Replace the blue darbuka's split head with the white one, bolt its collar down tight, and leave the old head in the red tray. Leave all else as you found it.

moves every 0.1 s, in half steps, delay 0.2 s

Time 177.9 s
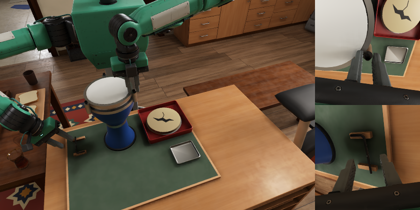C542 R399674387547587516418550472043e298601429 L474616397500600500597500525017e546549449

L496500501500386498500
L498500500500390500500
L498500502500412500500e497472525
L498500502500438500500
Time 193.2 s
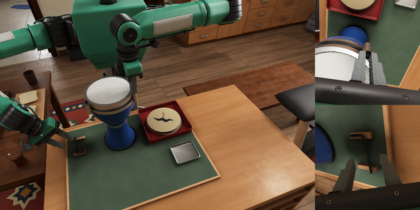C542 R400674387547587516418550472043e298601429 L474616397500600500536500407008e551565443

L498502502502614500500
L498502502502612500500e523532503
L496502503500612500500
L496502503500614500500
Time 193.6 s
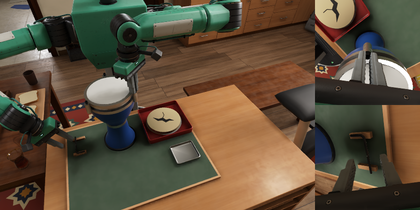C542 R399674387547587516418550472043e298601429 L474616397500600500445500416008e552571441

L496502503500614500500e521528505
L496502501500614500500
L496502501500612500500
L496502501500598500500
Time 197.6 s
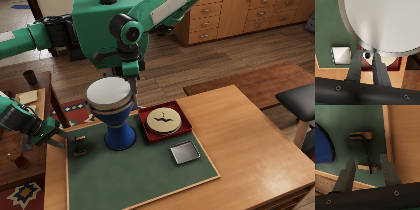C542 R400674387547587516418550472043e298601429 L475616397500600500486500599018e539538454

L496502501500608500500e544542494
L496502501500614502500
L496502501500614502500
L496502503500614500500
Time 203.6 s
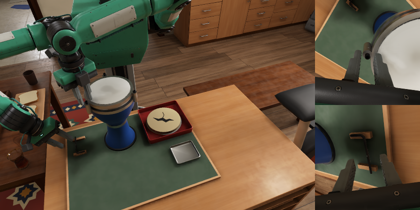C542 R399674387547587516418550472043e298601429 L436614384500600500561500580022e507546437

L498502500
hold
hold
L496502501500474500500
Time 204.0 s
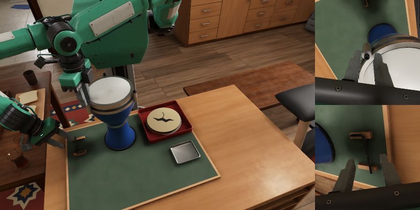C542 R400674387547587516418550472043e298601429 L436615384500600500517500599022e505543439

L496504501500452500500
L496502501500462500500
L498502502
hold
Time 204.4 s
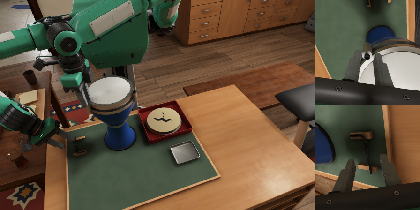C542 R400674387547587516418550472043e298601429 L436615384500600500500500600022e503542440

hold
L498502500
L498502498500500498478
hold
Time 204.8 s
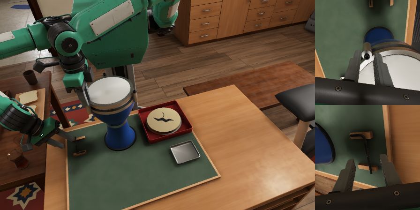C542 R400674387547587516418550472043e298601429 L436615384500600500493500600022e503541440

hold
hold
L498502500498504500500
L498502500498526500500
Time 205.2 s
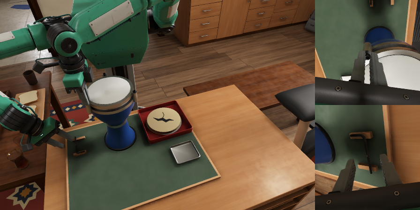C542 R400674387547587516418550472043e298601429 L436616384500600500493500600009e503541440

L498502500500550500500
L498502500500578500500
L496502501500600500500
L496502501500612500500
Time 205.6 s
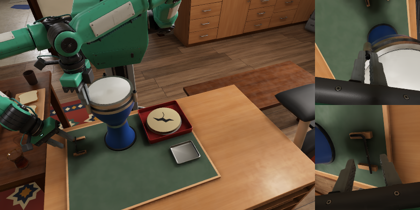C542 R399674387547587516418550472043e298601429 L436616384500600500519500598009e504543439

L496502501500614500500
L496502501500614500500e540530486
L496502503500614500500
L496504503500612500500
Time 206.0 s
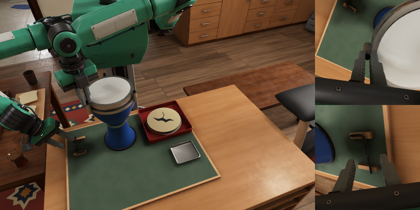C542 R400674387547587516418550472043e298601429 L436616384500600499578500563009e509550435

L496504503500612500500
L496504503500614500500
L496504503500614500500
L496504503502614500500e531528493
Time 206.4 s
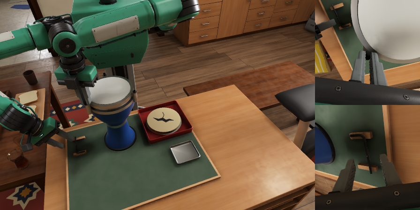C542 R400674387547587516418550472043e298600429 L436616384500600499599500485009e512556431

L496504503502614500500
L498504502502614500500
L498504502500614502500
L498504502500612502500
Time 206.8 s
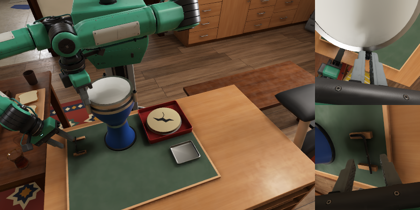C542 R400674387547587516418550472043e298600429 L436616384500600500546500411009e513562429

L498504502502612500500
L498504502502614498500
L498504502500614500500e522520497
L498504502500614500500
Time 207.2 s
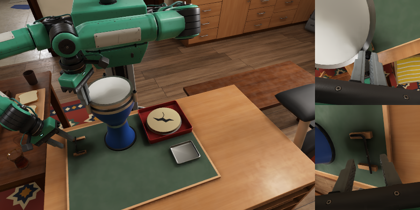C542 R399674387547587516418550472043e298600429 L436616384499600501466500406009e515569426

L498504502500614500500
L498504502500614500500
L498504500500614500500
L498504500500612498500
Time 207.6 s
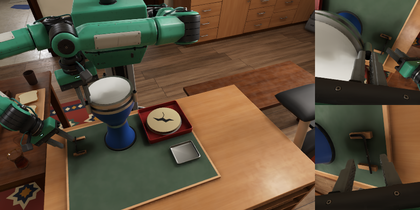C542 R399674387547587516418550472043e298601429 L436616384500600500408500462009e515573425

L498504500500610498500
L496504501500592500500
L496504501500568500510
L496504501500538500508
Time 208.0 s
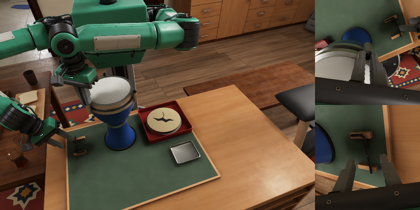C542 R400674387547587516418550472043e298601429 L436616384500600500408500540009e514577424

L496502503
hold
hold
hold
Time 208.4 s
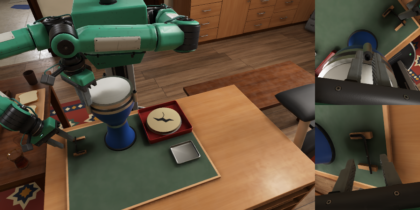C542 R400674387547587516418550472043e298601429 L436616384500600500420500561017e514578423

L498502500500474498500
L498502500500444498500e523488507
L496500501500416500500
L496498501500398500500
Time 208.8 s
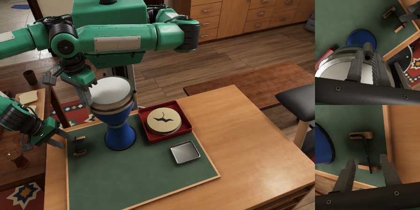C542 R400674387547587516418550472043e298601429 L436616384501600500413501550017e514578423

L498500500500388500500
L498502500500386500500
L496502503500386500500
L496500503500386500500e524478511
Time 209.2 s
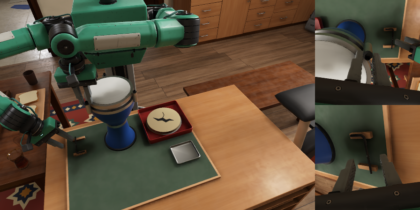C542 R400674387547587516418550472043e298600429 L436616384500600501403500478017e514575424

L496500501500388500500
L496500501500388500500
L498502500500386500500
L498502500500386498500
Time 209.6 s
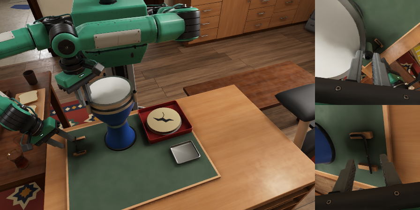C542 R400674387547587516418550472043e298600429 L436616384500600501442500419017e514570426

L498500500500386498500e520472515
L496500501500386500500
L496500501500386500500
L496500501500388500500
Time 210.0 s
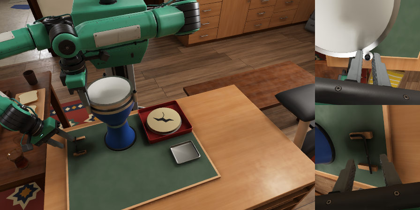C542 R400674387547587516418550472043e298600429 L436616384500600500531500405017e514565427

L498500500500388498500
L498500500500386500500e515466518
L498500500500386500500
L496500503500386498500
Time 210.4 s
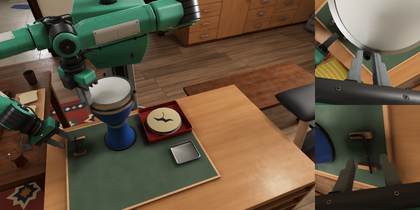C542 R400674387547587516418550472043e298600429 L436616384500600500591500458017e513560430

L496502503500386498500
L498500500500386500500
L498500500500388500500
L498500500500388498500
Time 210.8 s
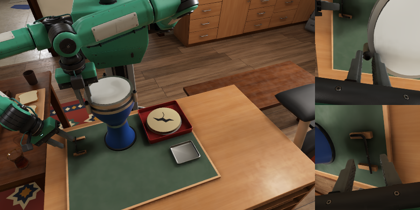C542 R400674387547587516418550472043e298600429 L436616384500600500592500540017e510553433

L496500501500386498500e498462527
L496502501500390500500
L498500500500406500500
L498500500500428500500
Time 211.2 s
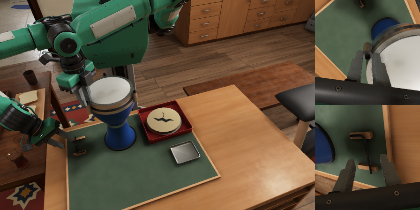C542 R400674387547587516418550472043e298600429 L436616384500600500533500594017e507546437

L498500500500460500500
hold
hold
L496502503
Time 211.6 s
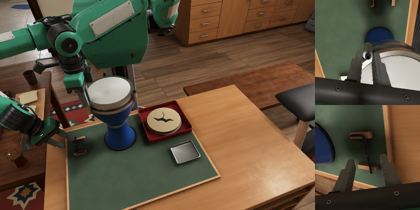C542 R400674387547587516418550472043e298601429 L436616384500600500490500599017e503541440

L494504503500504498483
L494502503500526498500
L496502503500554500500
L496502503500584500500
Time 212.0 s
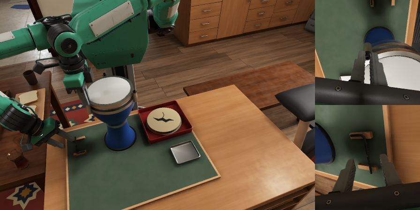C542 R400674387547587516418550472043e298601429 L436616384501600500493500600009e503542440

L496502503500604500500
L496502503500612500500
L496502503502614502500
L496502503502614500500
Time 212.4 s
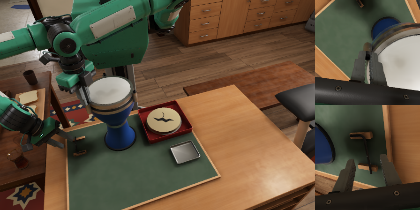C542 R400674387547587516418550472043e298601429 L436616384501600499553500585008e507546437

L496502503500614500500e539530488
L496502503500616502500
L496502503500616502500
L496502503500614500500
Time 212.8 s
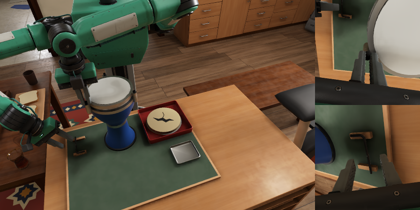C542 R400674387547587516418550472043e298601429 L436616384500600499598500518008e510553433

L496502503500614500500
L496500503502614500500
L498500502502614500500e529528492
L498500502500614500500
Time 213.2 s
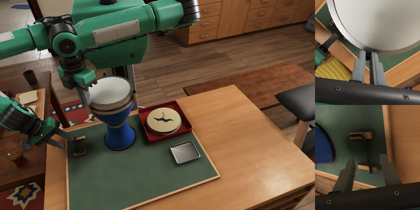C542 R400674387547587516418550472043e298601429 L436616384500600499579500439008e513560430

L498500502500614502500
L498500502500614500500
L498500502500612500500
L496500503502612500500
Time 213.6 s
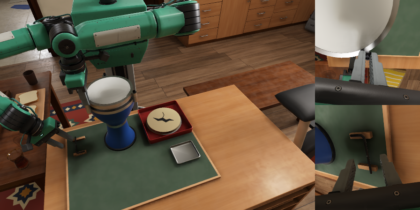C542 R399674387547587516418550472043e298600429 L436616384499600500518500402008e514566427

L498500502502614500500e520520497
L498500502500614500500
L498500502500614500500
L498500502500614500500
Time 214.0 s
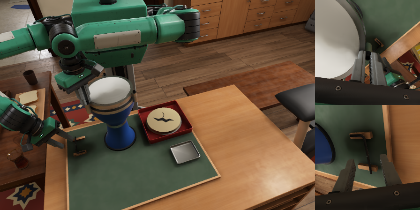C542 R400674387547587516418550472043e298600429 L436616384499600501432500427008e514571426

L498500502500614500500
L498500502500614500500
L498500502500610500500
L498500500500592500500
